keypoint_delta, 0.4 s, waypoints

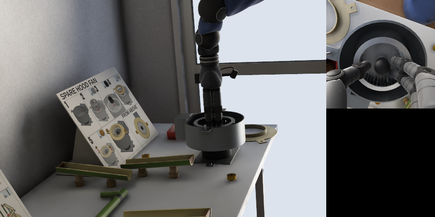R 118 489 1665, 1 100 0, -8 0 -100, 42, tips 0 -33 177, 15 32 178, -15 31 178. Base. Camera 1412, -2 26 97, 100 9 0

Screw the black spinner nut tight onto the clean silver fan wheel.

R498500499451500489548500512t500501500i500500500m500501500 B500500500
